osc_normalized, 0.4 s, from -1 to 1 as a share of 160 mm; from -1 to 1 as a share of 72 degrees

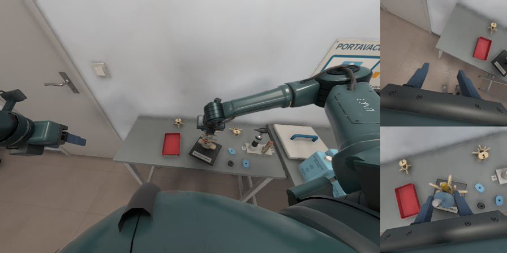R 480 -227 201, 45 -19 -87, -38 -92 0, 45. L 430 262 340, 43 -7 -90, -17 -99 0, 66. Base. Camera 106 -23 648, 67 -20 -72, -29 -96 0

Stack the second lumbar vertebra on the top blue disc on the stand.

[0.000, 0.000, 0.000, 0.000, 0.000, 0.000, -0.20, 0.000, 0.000, 0.000, 0.000, 0.000, 0.000, -0.20, 0.000, 0.000, 0.000]
